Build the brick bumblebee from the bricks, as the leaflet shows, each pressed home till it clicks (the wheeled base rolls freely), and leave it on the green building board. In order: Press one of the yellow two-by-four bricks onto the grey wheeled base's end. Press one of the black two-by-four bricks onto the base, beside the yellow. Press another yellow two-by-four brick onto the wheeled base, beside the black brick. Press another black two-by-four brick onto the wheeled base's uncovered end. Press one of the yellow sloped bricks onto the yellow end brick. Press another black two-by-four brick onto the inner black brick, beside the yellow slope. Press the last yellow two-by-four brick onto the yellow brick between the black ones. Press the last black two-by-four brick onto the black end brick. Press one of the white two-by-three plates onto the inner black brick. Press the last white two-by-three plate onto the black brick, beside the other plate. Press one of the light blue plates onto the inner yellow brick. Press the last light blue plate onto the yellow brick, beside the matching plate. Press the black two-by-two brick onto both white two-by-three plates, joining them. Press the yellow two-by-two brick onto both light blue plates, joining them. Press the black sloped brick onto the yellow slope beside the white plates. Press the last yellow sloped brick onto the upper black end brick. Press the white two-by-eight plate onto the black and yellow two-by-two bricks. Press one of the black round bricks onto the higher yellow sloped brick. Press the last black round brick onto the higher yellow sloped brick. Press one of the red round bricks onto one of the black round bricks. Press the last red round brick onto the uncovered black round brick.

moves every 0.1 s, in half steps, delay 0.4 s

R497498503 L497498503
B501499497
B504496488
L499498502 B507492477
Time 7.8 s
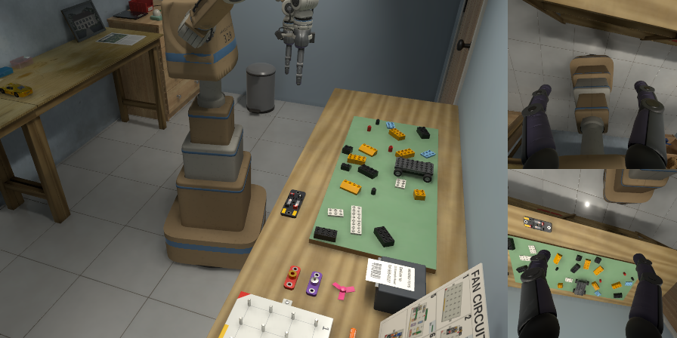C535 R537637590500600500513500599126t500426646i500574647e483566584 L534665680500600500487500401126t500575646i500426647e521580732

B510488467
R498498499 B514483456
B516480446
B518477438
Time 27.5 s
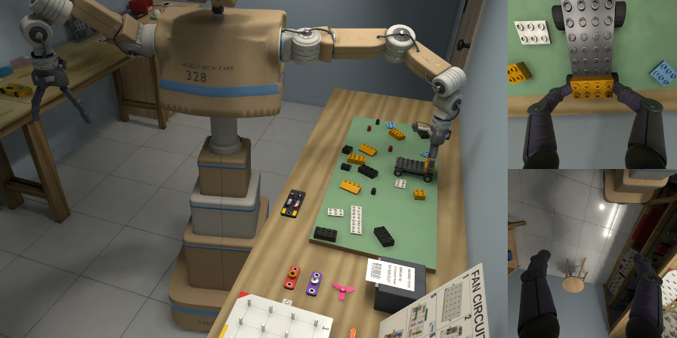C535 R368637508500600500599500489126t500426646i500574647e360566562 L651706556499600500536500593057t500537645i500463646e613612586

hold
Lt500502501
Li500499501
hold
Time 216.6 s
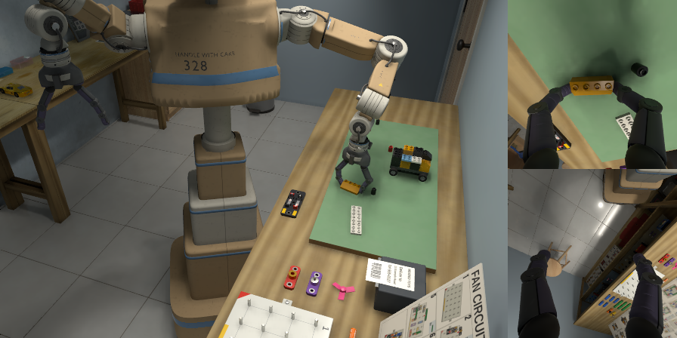C535 R390624476500600500599500516126t500426646i500574647e369552526 L580715535500600500578500437057t500536646i500463646e604617574

L510420511501518498500
L526412520501538498500
L542412532502554501500
L561428545502562501500
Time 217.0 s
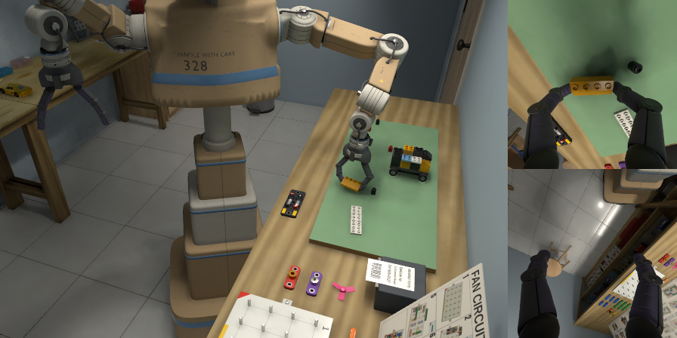C535 R390624476500600500599500516126t500426646i500574647e369552526 L580710535500600500577500436057t500536646i500463646e604615575

L574448555503564499500
L584468562501564498500
L586486563500562500500
L586494563501562498500
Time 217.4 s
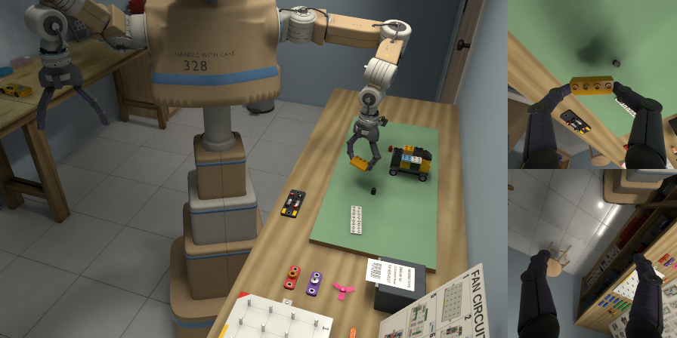C535 R390624476500600500599500516126t500426646i500574647e369552526 L588692540500600500554500416057t500536646i500463646e607606584

L585496560501562498500
L577496557501558498500
L566498552501550498500
L543502535499534497500
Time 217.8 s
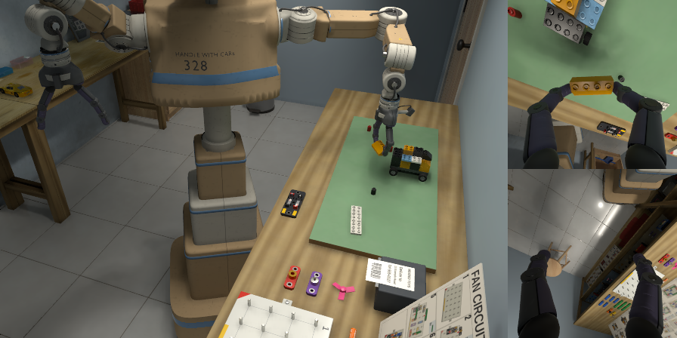C535 R390623476500600500599500516126t500426646i500574647e369552526 L606686553500600500508500400057t500536646i500463646e609601601

L520504518501518498500
L508502506501508498500
L499500502
hold
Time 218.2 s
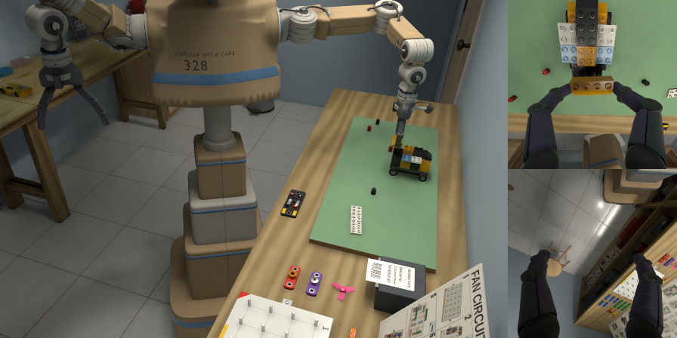C535 R390623476500600500599500516126t500426646i500574647e369552526 L622687565500600500469500405057t500536646i500463646e607598611

L497498503
hold
hold
hold
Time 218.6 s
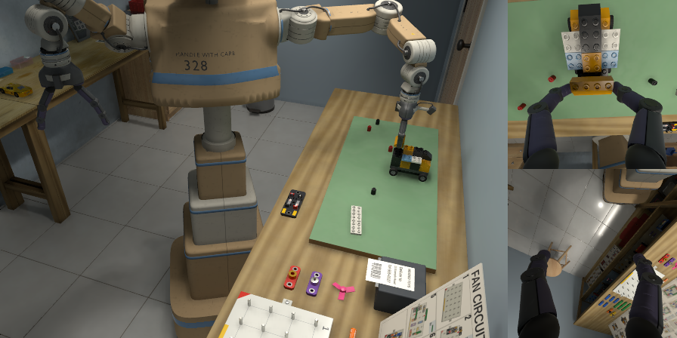C535 R390624476500600500599500516126t500426646i500574647e369552526 L624688566501600500464501407057t500536646i500463646e607598612

hold
hold
hold
L496496500
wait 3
L497506501
L498514499
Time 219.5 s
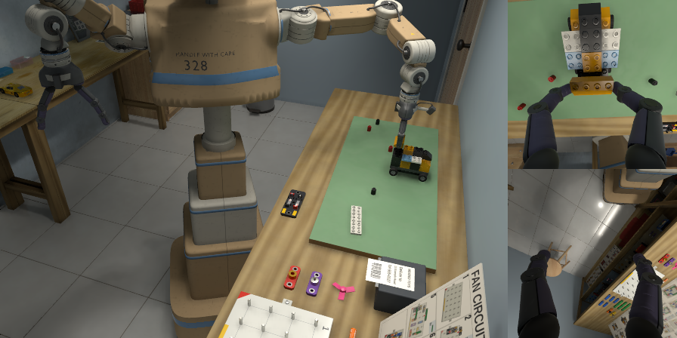C535 R390623476500600500599500516126t500426646i500574647e369552526 L624688566501600500464501407057t500536646i500463646e607598612

L498520499
L497524501
L499520502
L498514504
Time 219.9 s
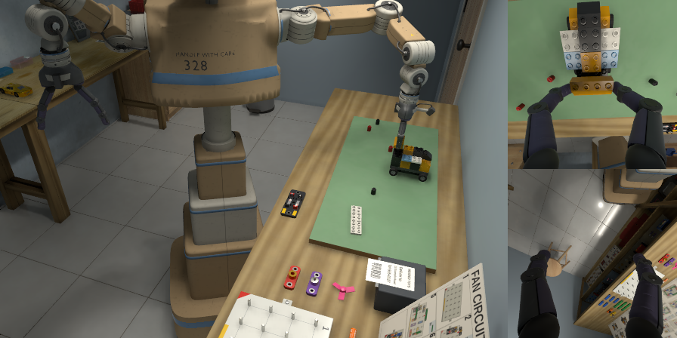C535 R390623476500600500599500516126t500426646i500574647e369552526 L624689566501600500464501407057t500536646i500463646e607598612

L497506501
hold
L497498501
hold
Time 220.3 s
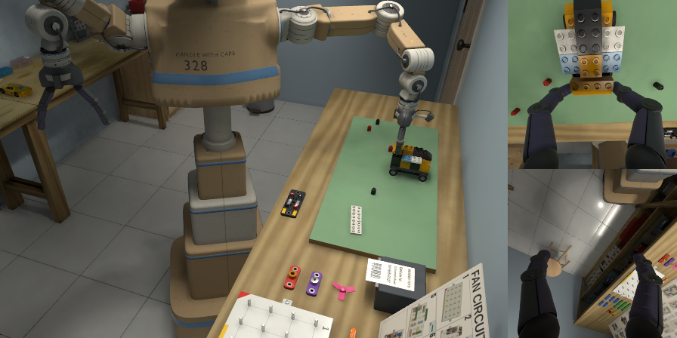C535 R390624476500600500599500516126t500426646i500574647e369552526 L624695565501600500464501407057t500536646i500463646e607599610

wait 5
L499498502
L501498503
L502498501
L502498501
L499500502
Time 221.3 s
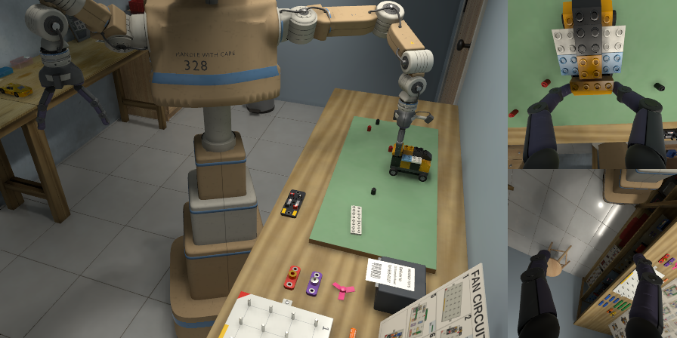C535 R390623476500600500599500516126t500426646i500574647e369552526 L624695565501600500464501407057t500536646i500463646e608599609

hold
L497502503
L499504502
L499510502
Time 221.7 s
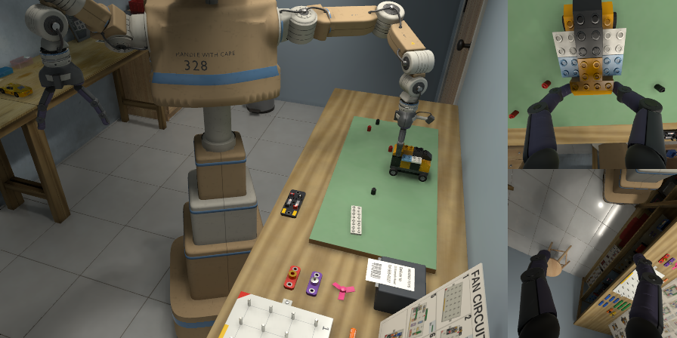C535 R390623476500600500599500516126t500426646i500574647e369552526 L625696565501600500464500407057t500536646i500463646e608599609

L499518502
L498520504
L499520502
L499518502
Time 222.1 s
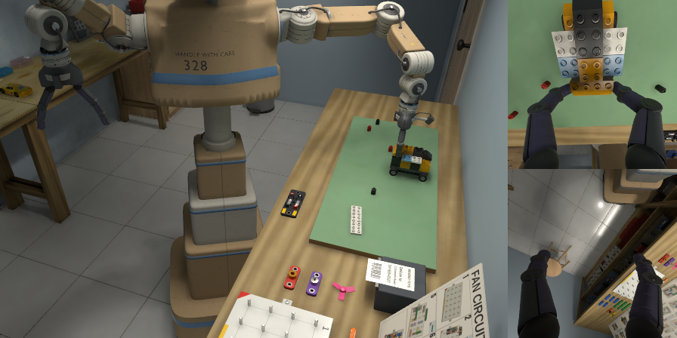C535 R390624476500600500599500516126t500426646i500574647e369552526 L625697565501600500464500407056t500536646i500463646e608599609

hold
hold
L500508504
L500498504t500475494i500538489
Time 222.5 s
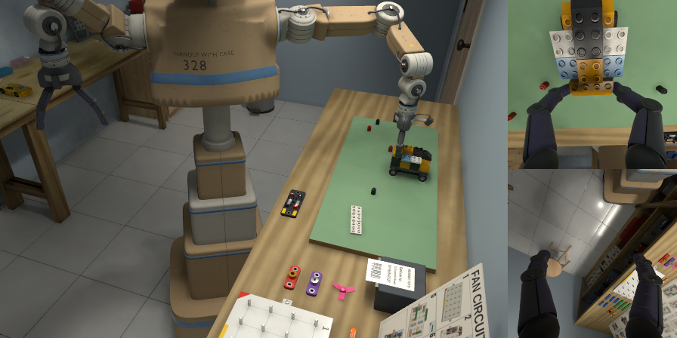C535 R390624476500600500599500516126t500426646i500574647e369552526 L625698565502600500464501407056t500535645i500462646e608600608

Lt500491499i500514499
Lt500501500i500499500
L498500504t500502500i500497500
Lt500504500i500495500
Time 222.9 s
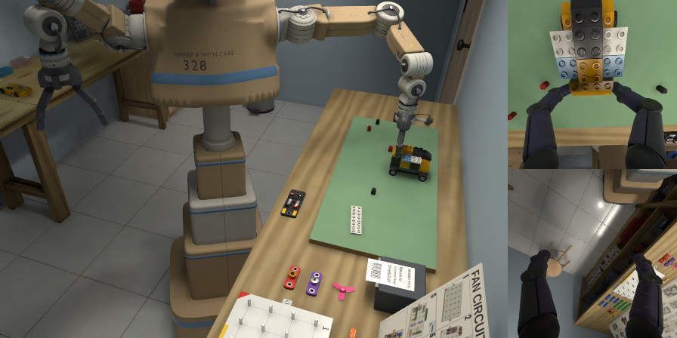C535 R390624476500600500599500516126t500426646i500574647e369552526 L625698565501600500464501407056t500535645i500463646e608600608

Lt500506500i500494500
Lt500506500i500496500
Lt500504500i500499500
Lt500501500
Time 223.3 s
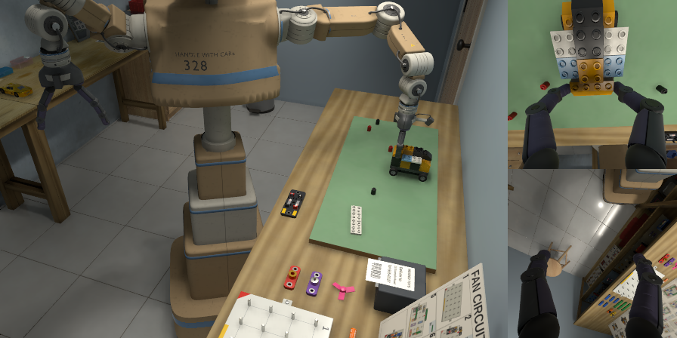C535 R390624476500600500599500516126t500426646i500574647e369552526 L625698565501600500464501407062t500539646i500460646e608599608

hold
L497496501
hold
hold
L497484501
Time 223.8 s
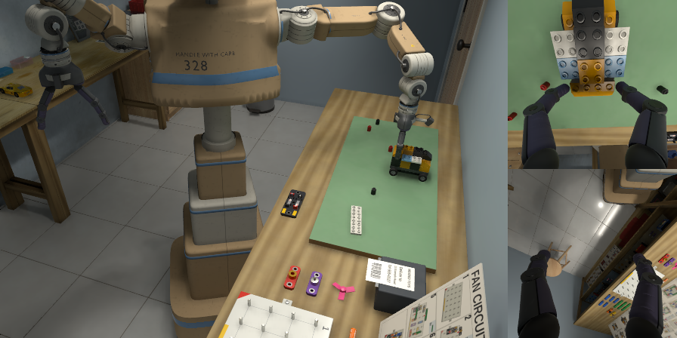C535 R390623476500600500599500516126t500426646i500574647e369552526 L625698565501600500464501407072t500545646i500456646e608599608

L496468500500498500500t500494500i500506500
L489454491500492500500t500488500i500512500
L479452473500480500500t500488500i500512500
L460476447500462500500t500488500i500512500
L444504424500446500500t500489500i500512500
L438516413500438500500t500489500i500512500
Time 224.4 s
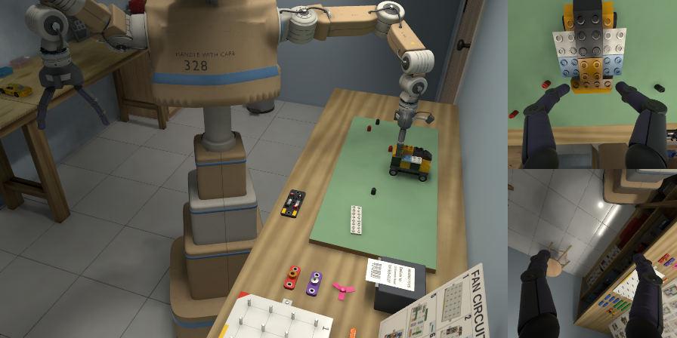C535 R390623476500600500599500516126t500426646i500574647e369552526 L625695565501600500465501406070t500543646i500457646e608599609

L435516411500436500500t500489500i500511500e503522411
L435516416499438502500t500497500i500505499
L436514414499436502500t500487496i500519493
L435518416500436500500t500496499i500506498
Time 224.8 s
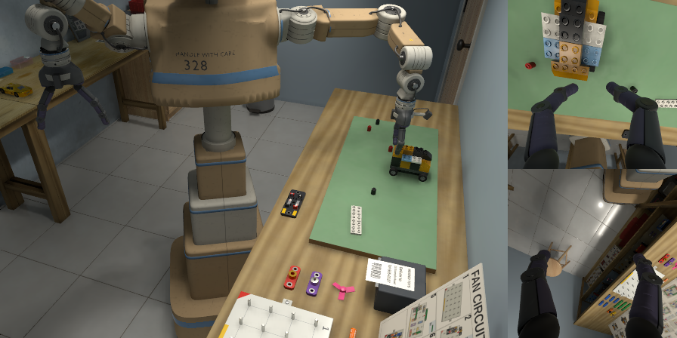C535 R390623476500600500599500516126t500426646i500574647e369552526 L617690554501600500491500400040t500528646i500472646e608601603

L438516415498438499500t500487495i500517493e473516404
L436516414498438499500t500501501i500499502e465508403
L436516414498438499500t500493498i500509497e457508406
L438514415498438499500t500508503i500489505e448514406
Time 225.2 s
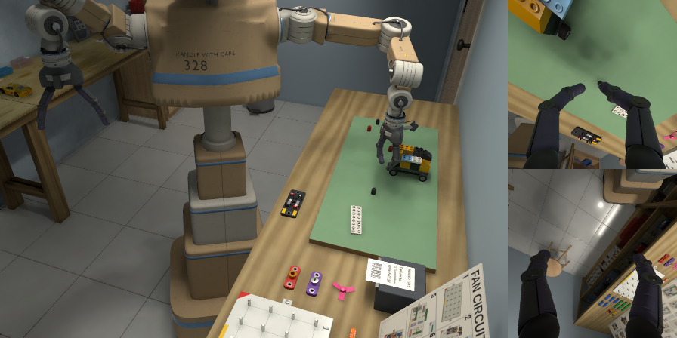C535 R390624476500600500599500516126t500426646i500574647e368552526 L603694535500600501538501407017t500518645i500484645e607606583

L439514417498438499500t500507503
L442516423498442499500
L450516436497450501500
L468516459497468501500
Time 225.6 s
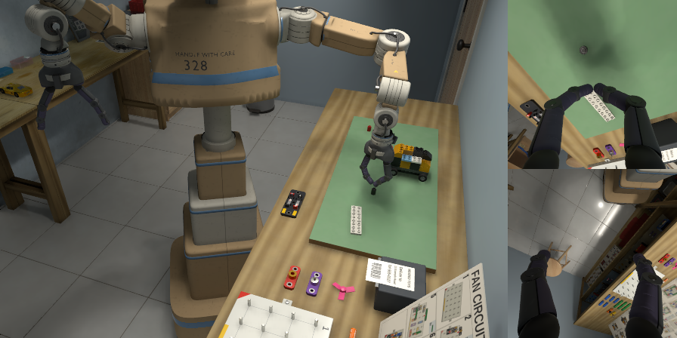C535 R390624476500600500599500516126t500426646i500574647e368552526 L590699515500600501576500435000t500510643i500493642e600608562

L485516484498486499500
L495510496
L499504502
L501500503500500500500
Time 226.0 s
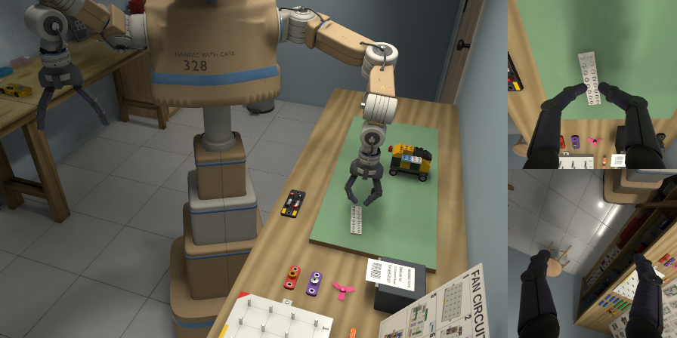C535 R390624476500600500599500516126t500426646i500574647e368552526 L578703498500600500596500473016t500517646i500484646e587613546

hold
hold
hold
hold
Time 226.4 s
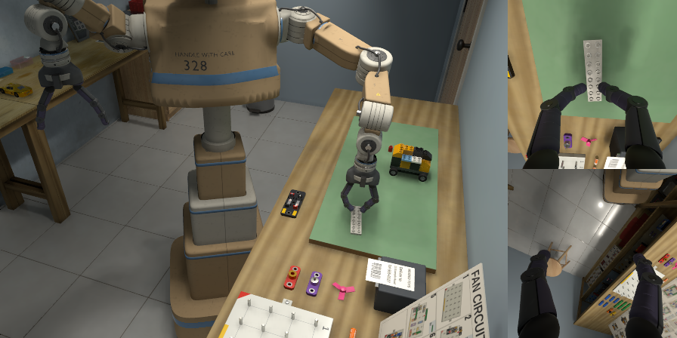C535 R390623476500600500599500516126t500426646i500574647e368552526 L576706495500600500598500479017t500517646i500484646e584615543

hold
L500498504
hold
L500496504
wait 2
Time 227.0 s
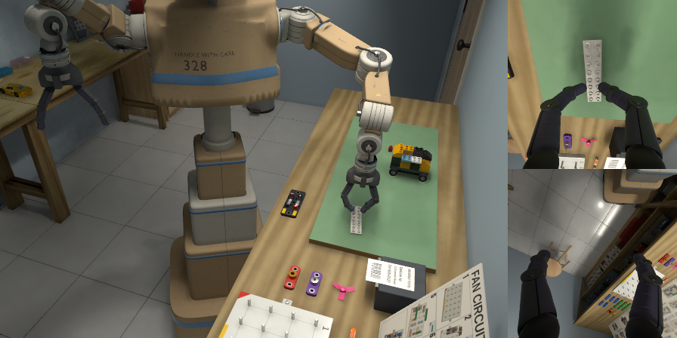C535 R390624476500600500599500516126t500426646i500574647e368552526 L576706495500600500598500479017t500517646i500484646e584615543

hold
L502506505
L504516506
L503524503
L501526503
L499522502
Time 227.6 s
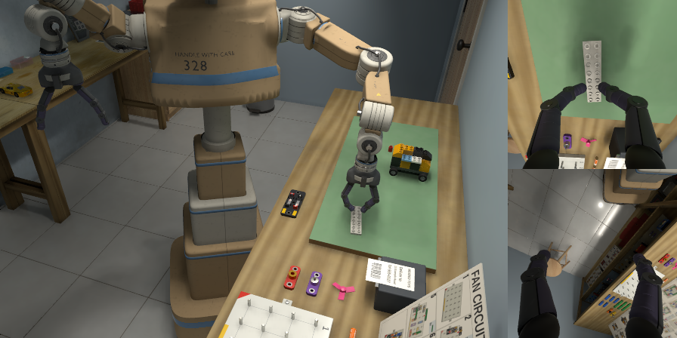C535 R390624476500600500599500516126t500426646i500574647e368552526 L576706495500600500598500479017t500517646i500484646e584615544

L500516504
hold
hold
hold
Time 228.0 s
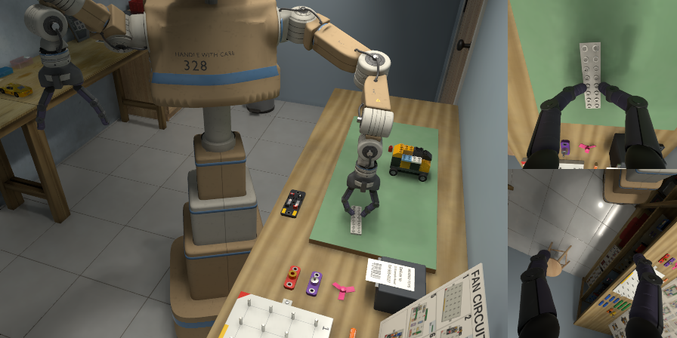C535 R390624476500600500599500516126t500426646i500574647e368552526 L577711496500600500598500479017t500517646i500484646e583618543

Lt500495500i500504500
hold
L498498504t500495500i500504500
Lt500495500i500504500
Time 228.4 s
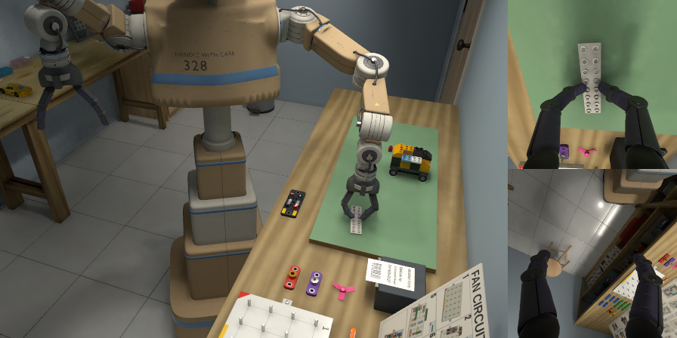C535 R390624476500600500599500516126t500426646i500574647e368552526 L577714496500600500598500479017t500517646i500484646e582619543

Lt500495500i500505500
Lt500494500i500501500
Lt500493499i500500499
Lt500488494i500517492
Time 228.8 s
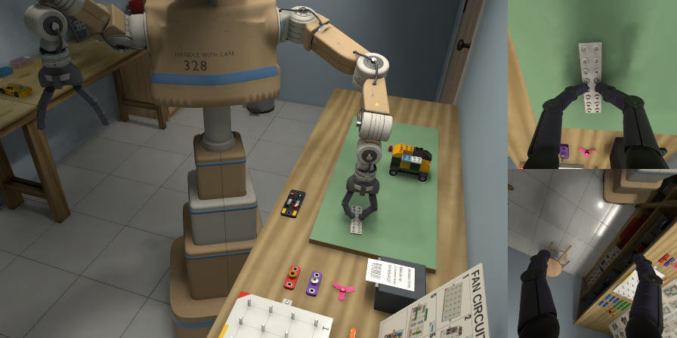C535 R390624476500600500599500516126t500426646i500574647e368552526 L577714496500600500598500479010t500513646i500486647e582619543

Lt500478487i500534481
Lt500472480i500544470
hold
hold
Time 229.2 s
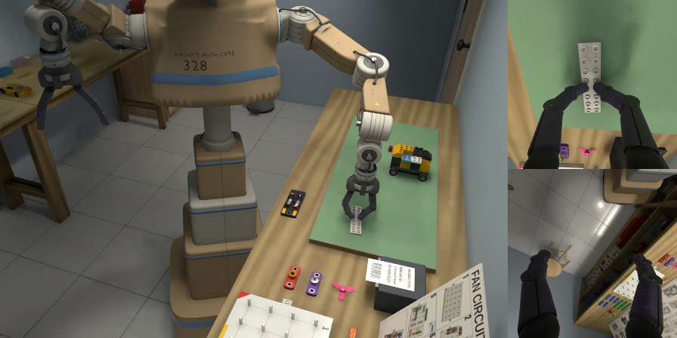C535 R390624476500600500599500516126t500426646i500574647e368552526 L577713496500600500598500479006t500508647i500485647e582619543

R500494504 L499494502
R501480503e503484497 L499480502e492494499
R501466503e502468495 L499466502e491486500
R500462504e502464495 L499462506e491480500
R498470504e504472495 L498468505e491486500
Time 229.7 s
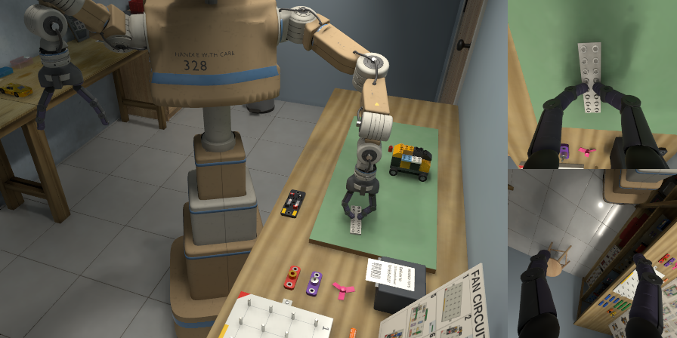C535 R390624476500600500599500516126t500426646i500574647e368552526 L577714496500600500598500479006t500508646i500486647e582619543

R498482504 L498482504e492496499
Le493504497
hold
hold
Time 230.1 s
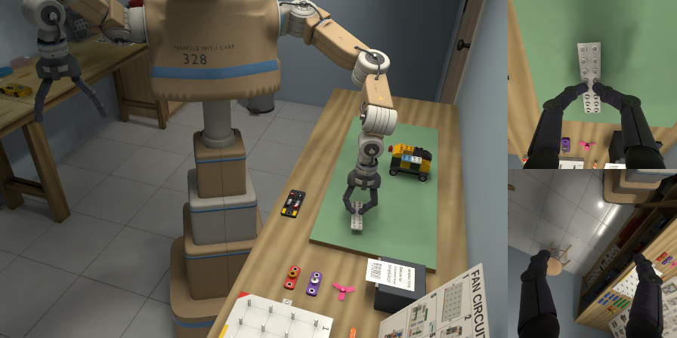C535 R390618476500600500599500516126t500426646i500574647e368546526 L577708496500600500598500479006t500508645i500485647e582616544

hold
L501482503
L505464504
L519442506500502500500e519456502
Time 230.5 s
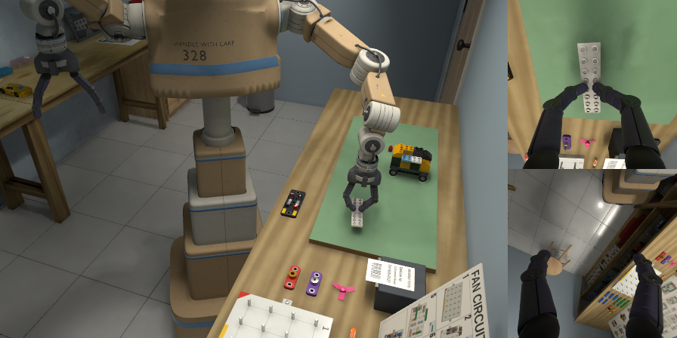C535 R390616476500600500599500516126t500426646i500574647e368544526 L577706496500600500598500479006t500508645i500485647e582616544

L539424511e529434504
L567424522500504500500e536426516
L589434531500506500500e537432525
L603450540e532440526
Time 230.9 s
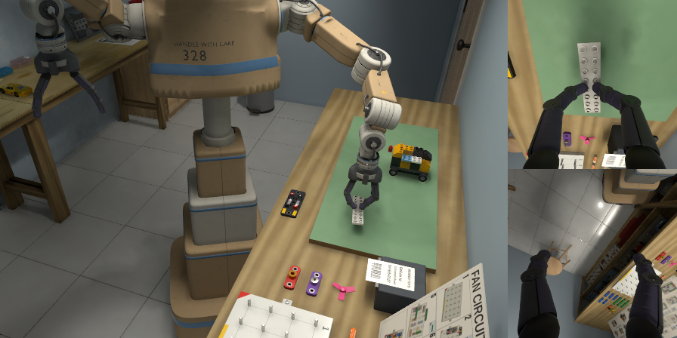C535 R390616476500600500599500516126t500426646i500574647e368544527 L578703496500600500598500479006t500508645i500485647e583614545

L607464550502504501500e526454529
L602480561501506498500
L597488572501506498500
L591494585501506498500
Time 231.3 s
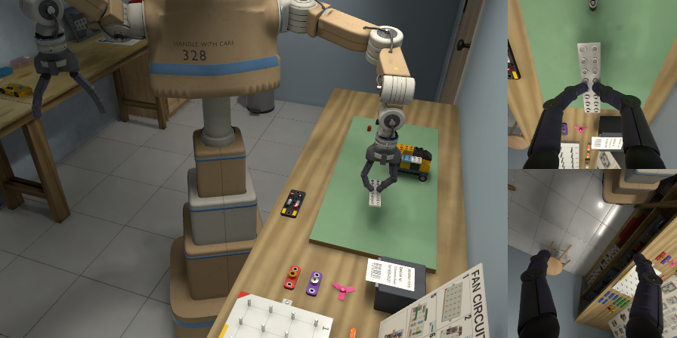C535 R390616476500600500599500516126t500426646i500574647e368544526 L591688499500600499597500476006t500508645i500485647e592599550

L577496592
L568496603501504498500
L556496609501506498500
L543496614500506500500
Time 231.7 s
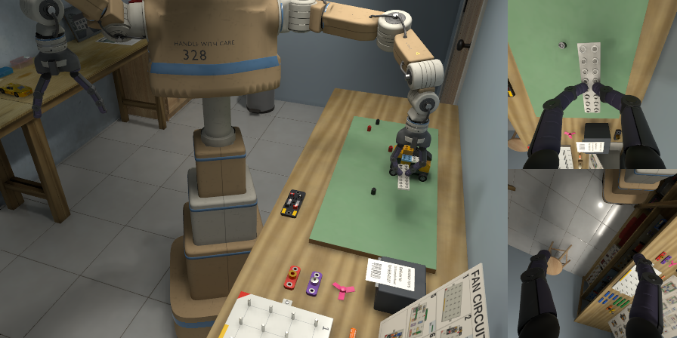C535 R390616476500600500599500516126t500426646i500574647e368544526 L614683512500600500596500473006t500508645i500485647e599593560

L532496618500504500500
L520498610500504500500
L512498595501504498500
L505500566
